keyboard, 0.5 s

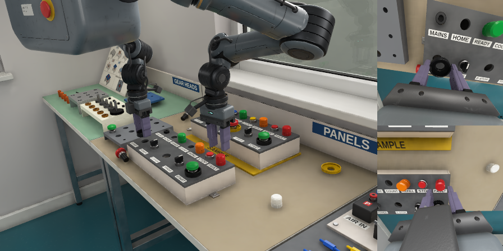R 45 472 1003, 0 100 0, 69 0 -73, 38. L -211 495 1218, 0 100 0, 54 0 -84, 49. Base. Camera 601, -4 37 93, 100 10 0

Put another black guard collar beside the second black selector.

L> a1 f11 w9 x10
